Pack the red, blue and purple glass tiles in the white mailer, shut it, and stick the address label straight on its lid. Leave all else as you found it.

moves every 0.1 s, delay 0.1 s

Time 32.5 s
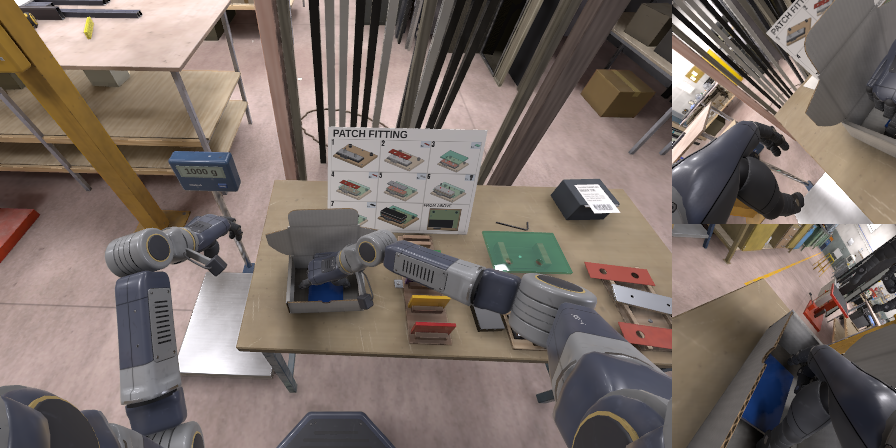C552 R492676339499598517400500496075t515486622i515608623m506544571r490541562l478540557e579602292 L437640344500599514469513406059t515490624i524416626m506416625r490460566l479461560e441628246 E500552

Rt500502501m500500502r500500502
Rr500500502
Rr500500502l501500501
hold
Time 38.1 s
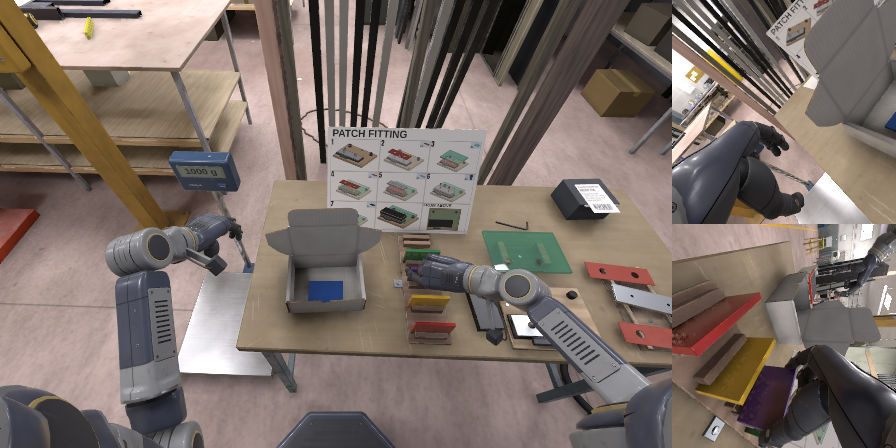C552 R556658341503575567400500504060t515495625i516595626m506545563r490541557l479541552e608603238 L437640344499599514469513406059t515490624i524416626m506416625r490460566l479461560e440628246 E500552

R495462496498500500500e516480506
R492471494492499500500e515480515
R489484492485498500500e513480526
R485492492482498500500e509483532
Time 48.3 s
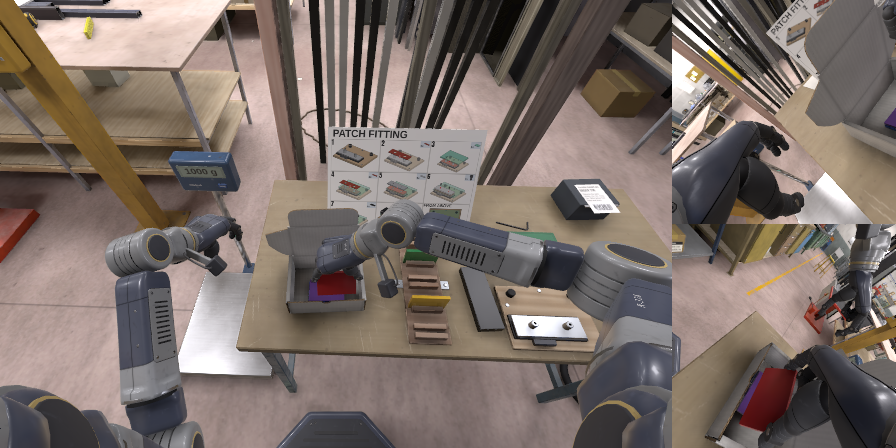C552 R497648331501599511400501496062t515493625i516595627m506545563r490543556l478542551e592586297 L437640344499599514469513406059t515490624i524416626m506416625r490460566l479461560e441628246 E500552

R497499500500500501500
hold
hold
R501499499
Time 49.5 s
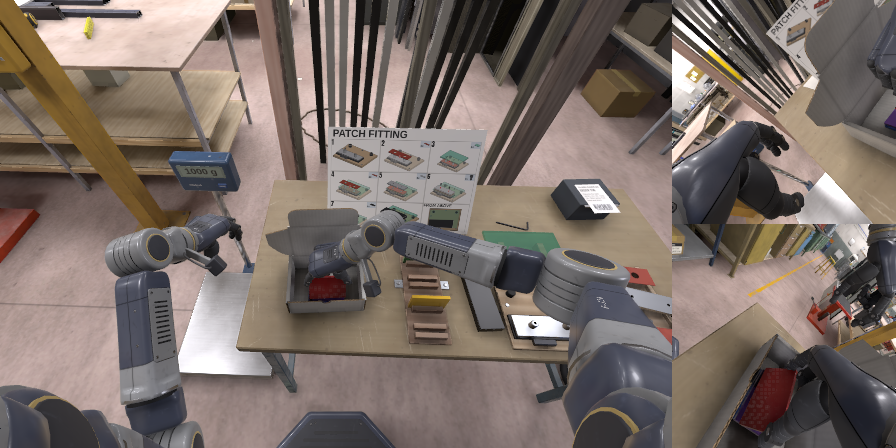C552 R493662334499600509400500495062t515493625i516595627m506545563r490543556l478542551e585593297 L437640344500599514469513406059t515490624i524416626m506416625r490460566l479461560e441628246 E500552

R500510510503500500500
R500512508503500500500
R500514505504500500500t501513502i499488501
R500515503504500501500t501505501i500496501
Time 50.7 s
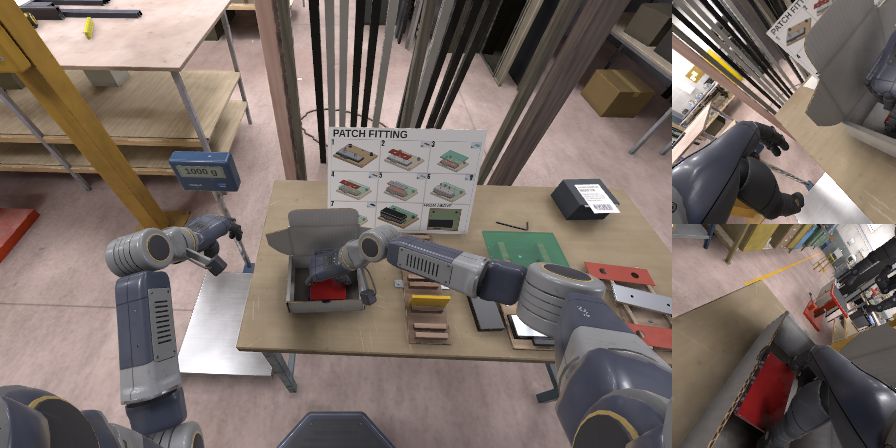C552 R493673340499599517400500496068t515489623i516598626m506545563r490543556l478542551e581598295 L437640344500599514469513406059t515490624i524416626m506416625r490460566l479461560e441628246 E500552

R500489496e505493503
R500477494i500501500m500500501e510488505
R501465492t500499500i499503499m500499505r500499502l500499501e514484505
R501458489i499504499m500500506r500498506l500498505e515481505
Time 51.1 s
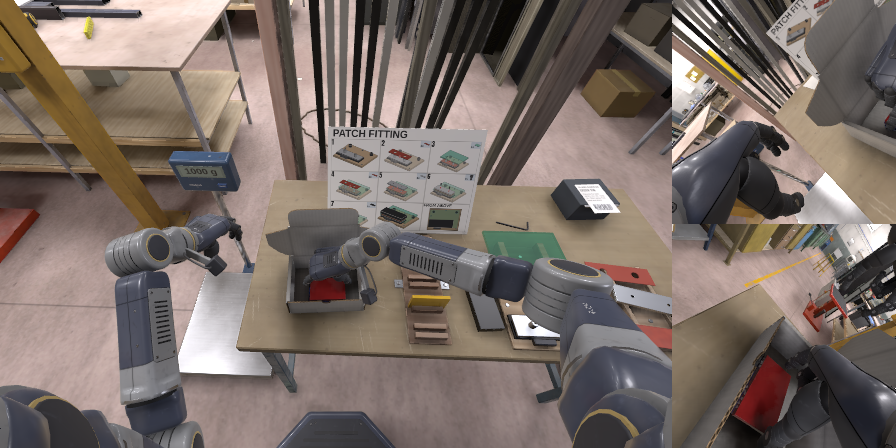C552 R493668339499598517400500496068t515490624i516600625m506545563r490543556l478542551e583596296 L437640344500599514469513406059t515490624i524416626m506416625r490460566l479461560e441628246 E500552

R501460490t500499500i499504499m500500506r500498504l500499504e513482504
R500466491t500499500m500500506r500498507l501499506e509485504
R500480494500500500500m500499505
R500493498r500499505l501499504
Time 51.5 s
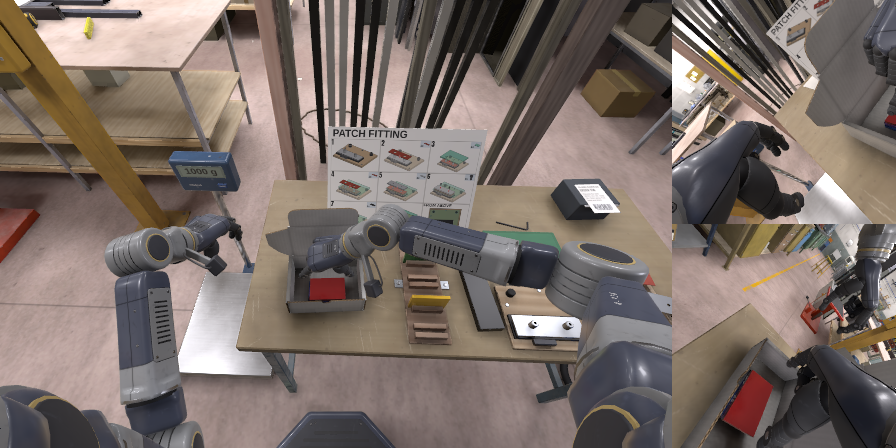C552 R493651335499598517400500496071t515488623i515604624m506544570r490541561l478540555e589588298 L437640344500599514469513406059t515490624i524416626m506416625r490460566l479461560e441628246 E500552

Ri500502499l500500502
Rm500500501
Rl500500501
hold
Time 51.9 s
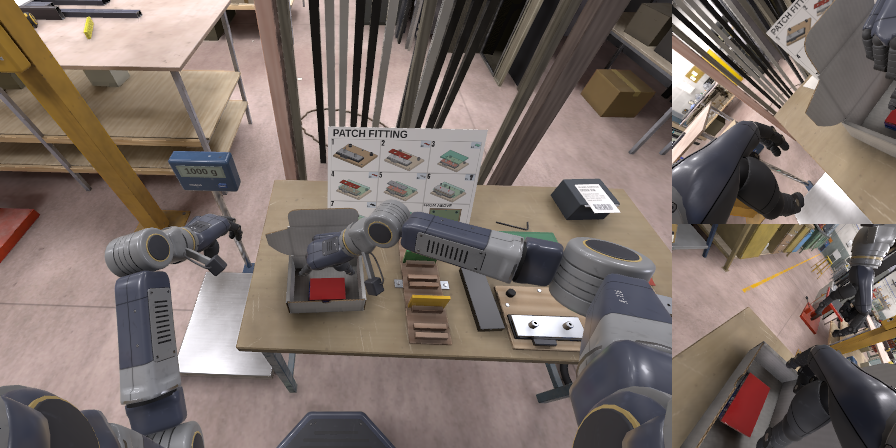C552 R493650334499598517400500496070t515488623i515602625m506543574r490540566l479539559e589587298 L437640344500599514469513406059t515490624i524416626m506416625r490460566l479461560e441628246 E500552

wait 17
Ri501504499m500500502
Ri503505499m499502516
Ri506504499m499515536
Ri507502500m500547547
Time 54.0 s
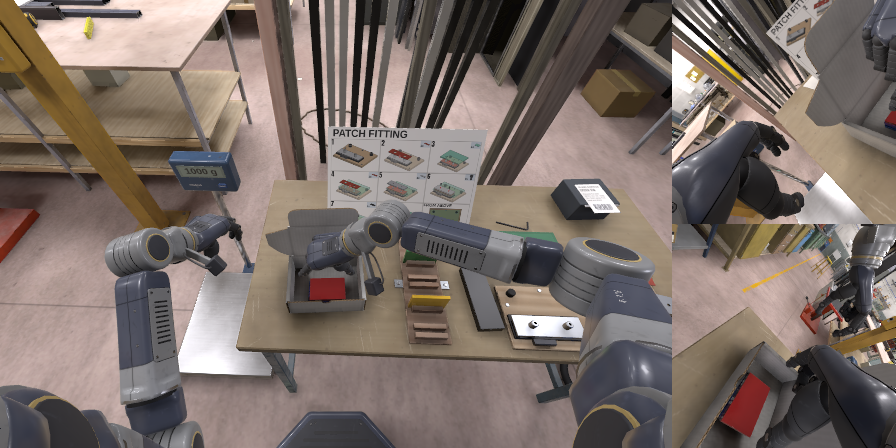C552 R493650334499598517400500496071t515488623i517604624m505543583r490540566l479539560e589587298 L437640344500599514469513406059t515490624i524416626m506416625r490460566l479461560e441628246 E500552

Rm501559535
Rm501544515
Rm501525501
hold
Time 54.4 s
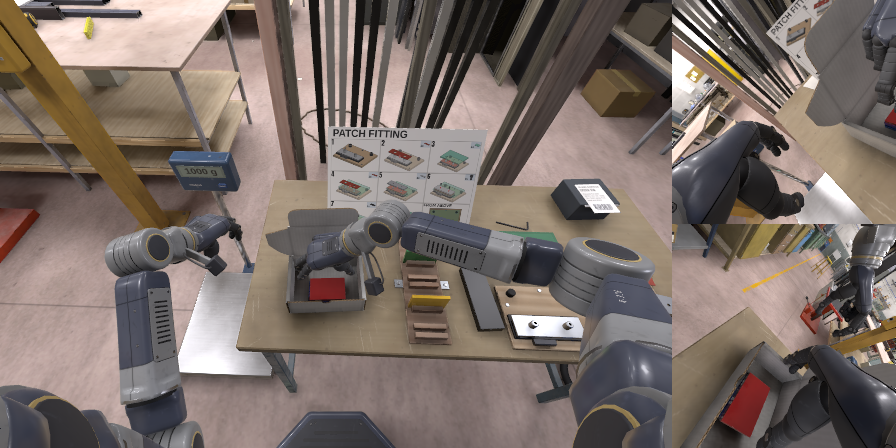C552 R493650334499598517400500496096t515488623i523605624m506600626r490540566l479539560e589587298 L437640344500599514469513406059t515490624i524416626m506416625r490460566l479461560e441628246 E500552

hold
hold
hold
Re498511494
Re495525486
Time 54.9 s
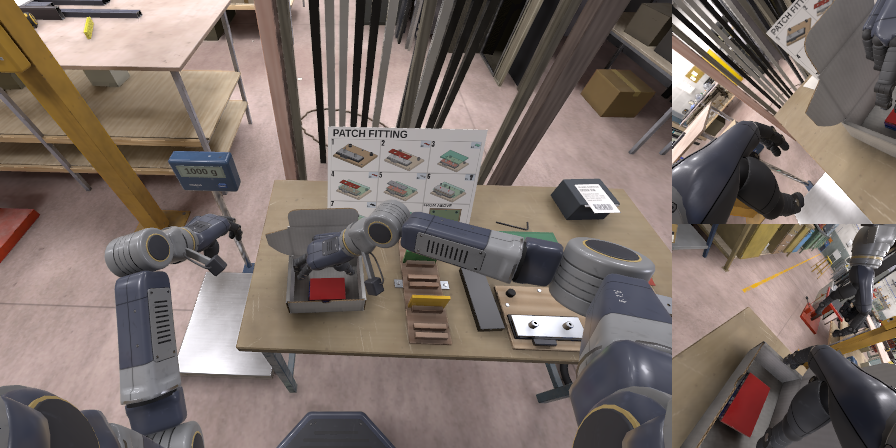C552 R493650334499598517400500496096t515488623i523605624m506606625r490540566l479539560e589587298 L437640344500599514469513406059t515490624i524416626m506416625r490460566l479461560e441628246 E500552

Re491532481
Re488533479
Re485531479
Re483529480
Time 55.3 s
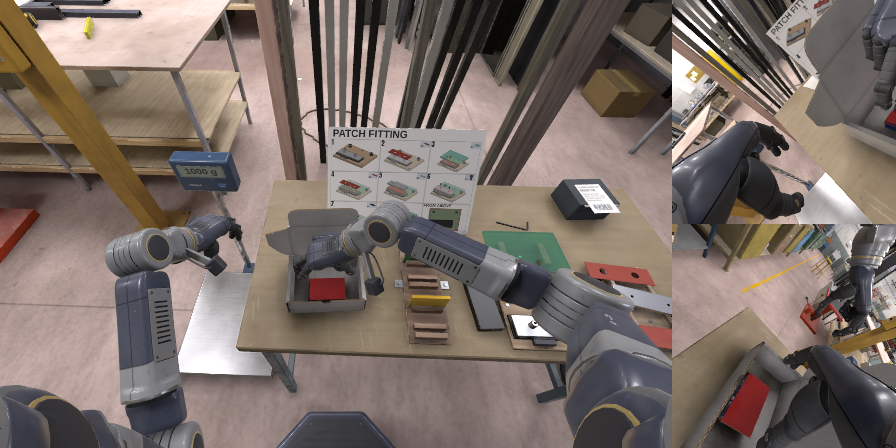C552 R493650334499598517400500496096t515488623i523605624m506606625r490540566l479539560e586600290 L437640344500599514469513406059t515490624i524416626m506416625r490460566l479461560e441628246 E500552

Re481526481
R499499499e479523482
Re478521483
Re478518483
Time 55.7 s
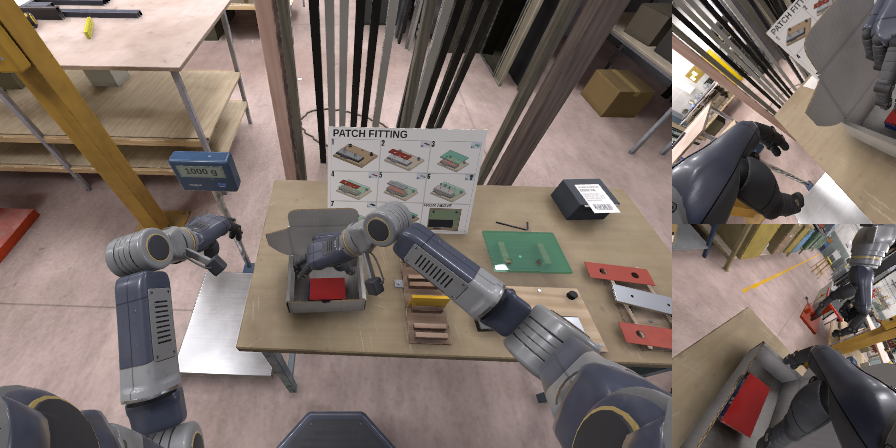C552 R493650335499598517400500496096t515488623i523606624m506606625r490540566l479539560e578612281 L437640344500599514469513406059t515490624i524416626m506416625r490460566l479461560e441628246 E500552

Re478515485
Re481511488
R500500498
hold
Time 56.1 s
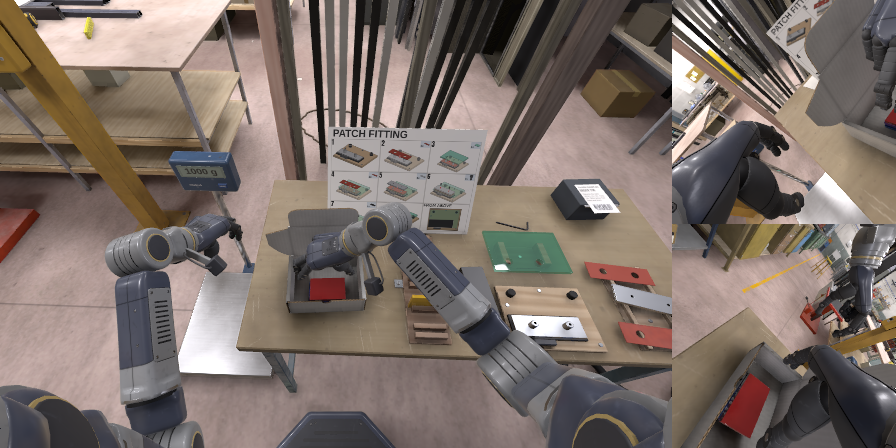C552 R493650335499598517400500496096t515488623i523606624m506606625r490540566l479539560e568619274 L437640344500599514469513406059t515490624i524416626m506416625r490460566l479461560e441628246 E500552

hold
R501499500
hold
R509493498500503501500t500513501i500492501m500491500 L513488502500495499500
R523482496499510503500t500516501i500488501m500488500 L535469507500485498500
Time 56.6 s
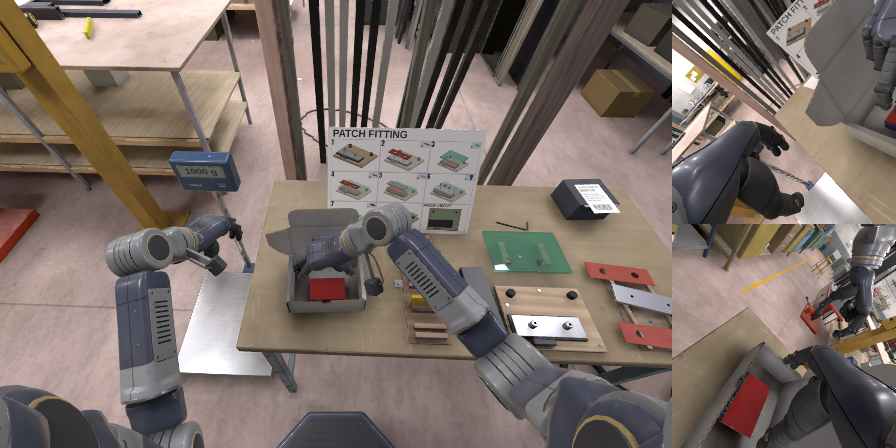C552 R493650334499598517400500496096t515488623i523606624m506606625r490540566l479539560e568619274 L437640344500599514469513406059t515490624i524416626m506416625r490460566l479461560e441628246 E500552

R536475498498514504500t500515501i501488500m500488500 L552455510500478498500
R544474502498515504500t500512500m500488500 L557451512500476498500
R547477507497515504500t500514500i501493499m500488500 L554463510501481497500
R548482512497515504500t500514500i500488500m500488500 L550483506501491498500
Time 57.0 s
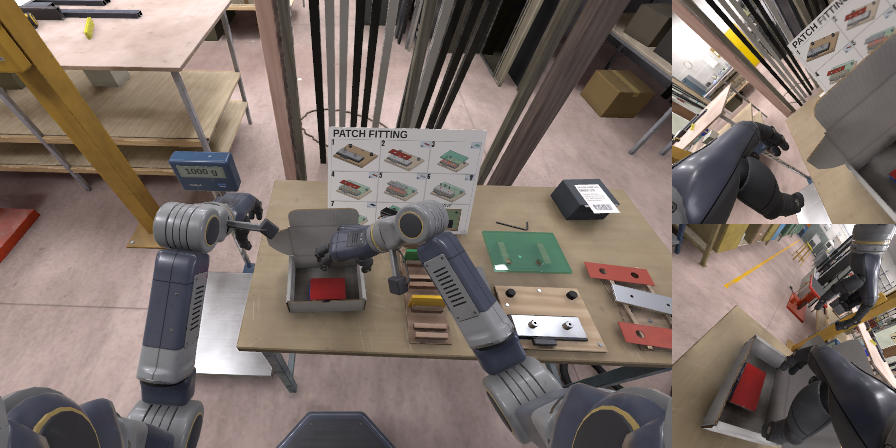C552 R507640335497599516401495515073t515505624i524592625m506593625r490540566l479539560e570622266 L456623349498599513497513401059t515491624i524416626m506416625r490460566l479461560e437625259 E500552

R548484515498515503500t500513500i500487500m500488500 L548497502
R548484516498515503500t500510500i500488500m500488500 L547501501
R547484516498515504500t500508500i500488500m500488500 L540500497
R545486515498516504500t500501500i499498500m500498500 L527500491
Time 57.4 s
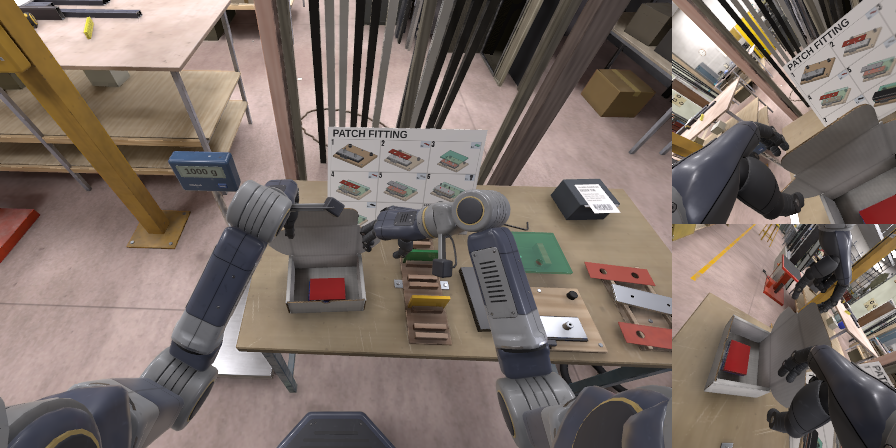C552 R529633341494599513408490538043t515520624i524578625m506577625r490540566l479539560e573622263 L478619350499599514505514401059t515490624i524416626m506416625r490460566l479461560e440622271 E500552

R533490511498516503500t501515497i499491499m500493498r500501498l500500498 L515502483501500500500
R514495505497515503500t500499500i500498500m500499500r500501500l501500500 L506504473502500500500
R502498500498515503500t501514496i499491498m500491498r500500499l500500499 L501509465504500500500
R498499498498515503500t499495501i500499500m500499501r500500501l500500501 L500515461505500500500
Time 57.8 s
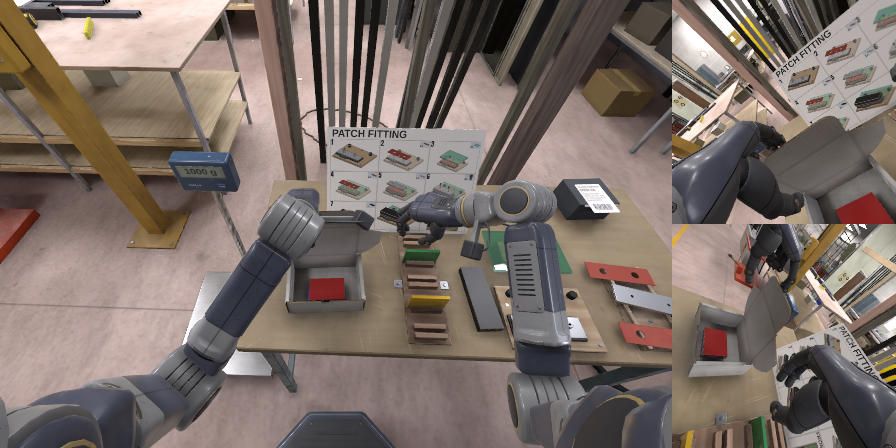C552 R542629346491599511420486559024t516530623i523569625m506570624r490541565l479539559e575621262 L486620343498599516506516401060t515490624i524416626m506416625r490460566l479461560e442623269 E500552

R499499498498515504500t500507498i500496499m500497499r500499500l500500499 L501522461506500500500m501500500
R499500499498515504500t499493502i501502501m500502501r500500501l500500501 L501527463506500500500
R500500500498515504500t500495501 L501530467505500500500
R500499500498516504500 L501532472505500500500
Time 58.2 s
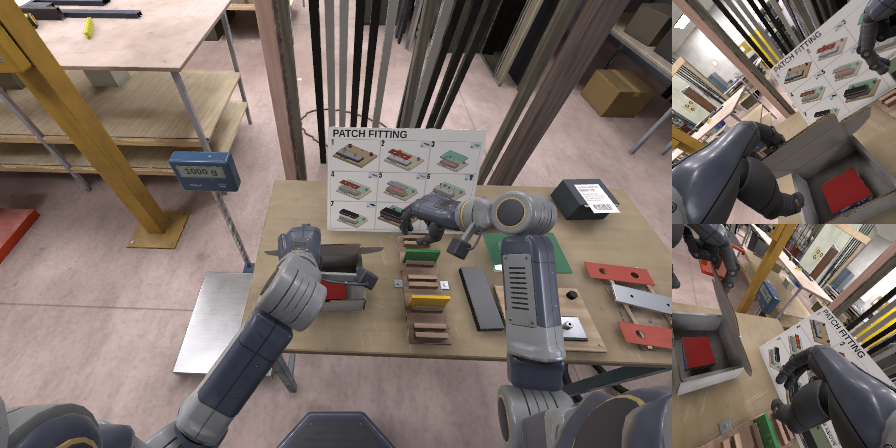C552 R543629346488599510437484576020t515532623i523566624m506567624r490540566l479539559e571624259 L487629328499597525506525403060t515491624i524415626m507415625r490460566l479461560e444628241 E500552

R500500499498516503500 L501533476505500501500
R499500499499515503500 L500532481505500501500
R499500499498515504500 L500528486504500500500
R500499500498515504500 L500522490503500500500i500501499e502490477
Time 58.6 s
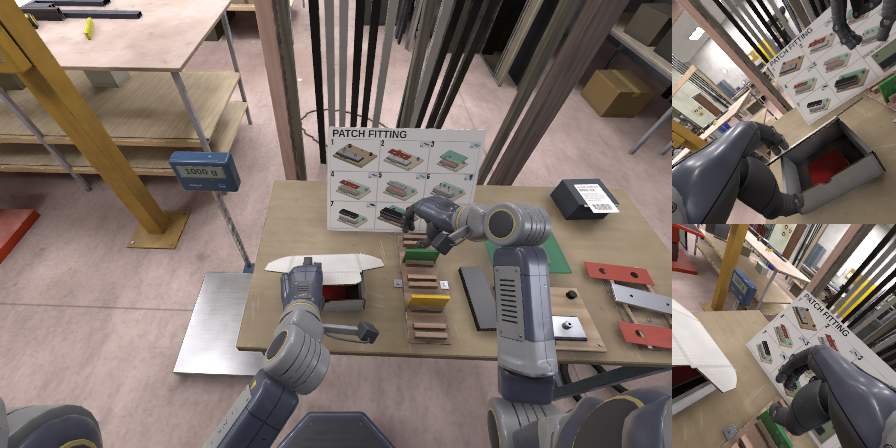C552 R543629346484598511458484589028t515526624i524568625m506568625r490540566l478539560e567626255 L488642318498595533506533406060t515491624i524415626m507416625r490460566l479461560e445623215 E500552

R500499500498515503500 Lm499500500e503495489
R500500499498515503500 L499500500499500500500
R499500499499511503500 L499487504497500500500
R499499499500505502500 L499474506496500500500i501500501
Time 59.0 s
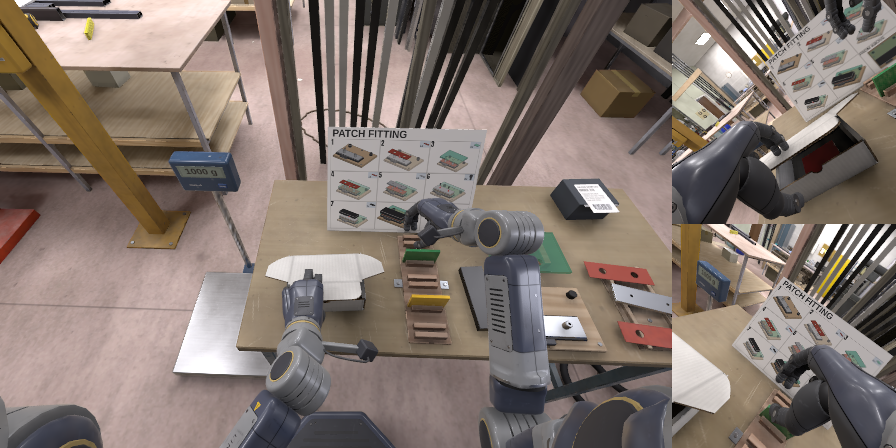C552 R543629346481598511481485597028t515526624i524568625m506568625r490540566l478539560e564626253 L488646316498594535506535406059t515491624i523416625m506416625r490460566l479461560e446620209 E500552

R497500498 L495465506495500500500t500491500i500502501
R494501497 L488461505495500500500t500488500i500501501
R487501494500500499500 L480461503496500500500t500488500
R479502491 L472463501497501500500t500494500
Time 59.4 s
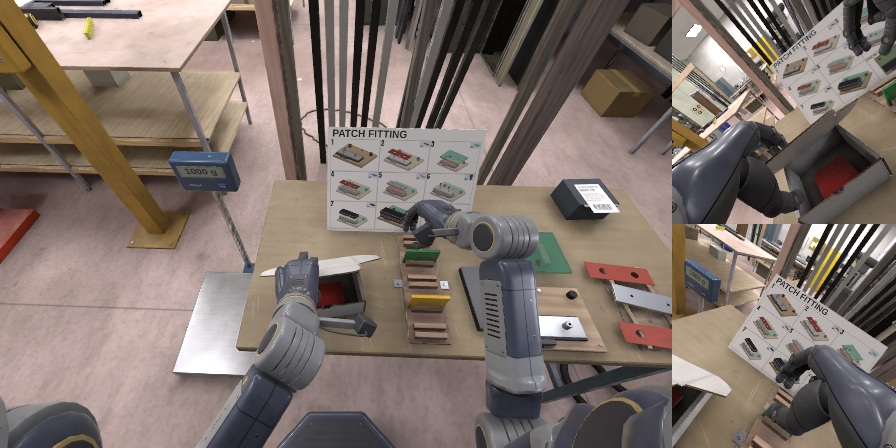C552 R541629346480597512486485598028t515526624i524568625m506568625r490540566l478539560e562627251 L485632318498596529506529404053t515484624i524417626m506416625r490460566l479461560e446625221 E500552

R474503489 L467476505499502498500t500494499i500507500m500506500r500500499l500500499
R472504488500500500500 L468497512503503494500t500499500i500503500m500503500r500501500l501500500
R472504488 L469511518506504492500t500498500i500510500m500511500r500501500
R474504489 L469515520507504492500t500499500i500511499m501512500r500500501l500500501
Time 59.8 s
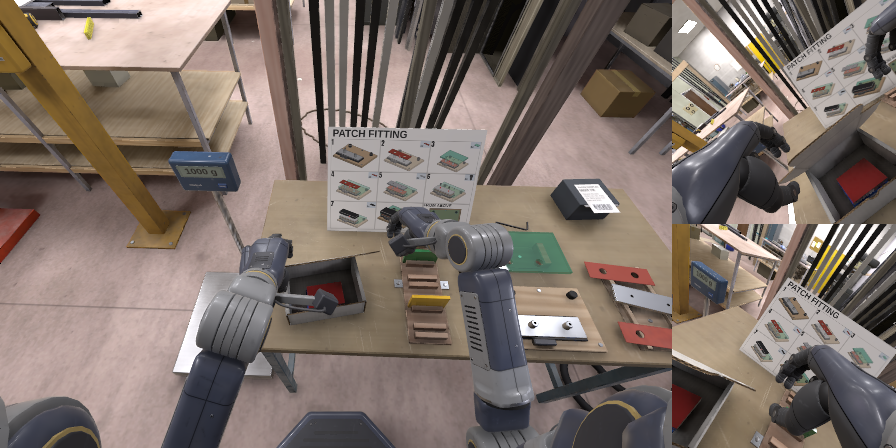C552 R531631342481597512486485598028t515526624i524568625m506568625r490540566l478539560e559628247 L473623321503596527504527404041t515477624i524421626m506419625r490460566l479461559e449625222 E500552

R478504491 L477517522507504493500t500498500i500506499
R485503494 L493520526506503493500i500506500m500505500
R491501496 L503516521505502494500t500491498i499505499m500503498r500500499l500500499
L503507509t502477493i499512497m499509496r500500497l501500497
